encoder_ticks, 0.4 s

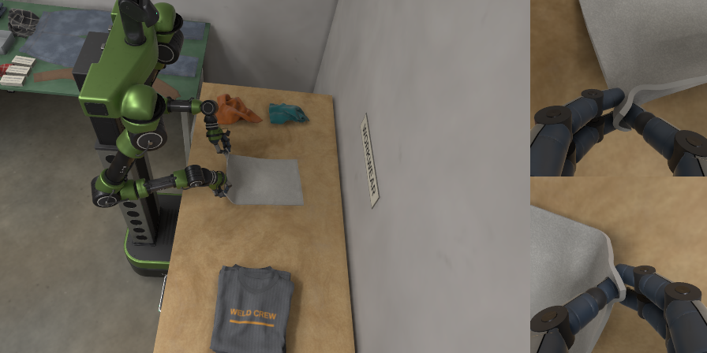R joints -18 -38 132 8 -37 168, 337 -125 887, 27 10 -96, -86 -41 -29, 0, tips 0 -6 146, 12 4 147, -12 5 147. L joints -4 -34 131 43 -82 64, 332 119 890, 49 -11 -87, -31 -95 -6, 0, tips 0 8 145, 12 -4 146, -12 -2 147. Torso joints 673. Base. Camera 376 -1089 2432, 8 57 -82, 99 1 10
1842,1614,3546,2143,1626,3961,0,0,-6,146,12,4,147,-12,5,147,2003,1661,3539,2538,1110,2776,0,0,8,145,12,-4,146,-12,-2,147,673,0,0,2048

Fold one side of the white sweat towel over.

1838,1612,3552,2131,1600,3973,0,0,24,127,12,-20,133,-12,-17,134,1999,1649,3546,2533,1121,2793,0,0,-20,127,12,19,134,-12,20,133,673,0,0,2048
